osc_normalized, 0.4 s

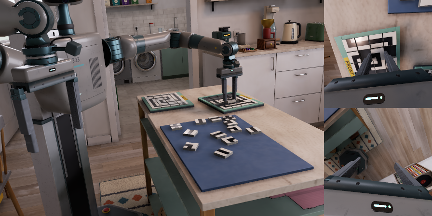R 398 -450 259, 0 0 -100, 0 -100 0, 128. L 533 593 50, 0 0 -100, -68 -73 0, 47. Base. Camera 913 -889 509, -45 84 -31, 89 45 -7

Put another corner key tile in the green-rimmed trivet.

[0.000, 0.000, 0.000, 0.000, 0.000, 0.000, -1.00, -0.012, 0.001, -0.081, 0.007, 0.010, 0.000, 0.42, 0.000, 0.000, 0.000]
